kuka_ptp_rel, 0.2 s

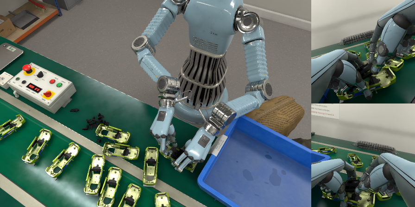R joints 87 25 -51 71 33 -55 78, 775 125 79, 4 50 -86, 100 1 5, 0, tips 18 72 128, 16 107 128, 6 61 80, -10 65 58, -22 62 51. L joints 59 42 -16 83 44 -57 38, 776 163 35, 6 -42 -91, -100 -3 -5, 49, tips 15 -54 128, 25 -120 128, 7 -120 128, -10 -64 58, -22 -63 51. Torso joints 195. Camera 1111 256 898, -49 -29 -82, -49 87 -1

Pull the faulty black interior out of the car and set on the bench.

R: PTP_REL {A1 0.29, A2 2.12, A3 1.12, A4 2.22, A5 1.74, A6 -1.54, A7 -1.04}
R: SET_middle({middle_x 0.2, middle_y 0.9, middle_z 0.2})
L: GRIP(34.9)
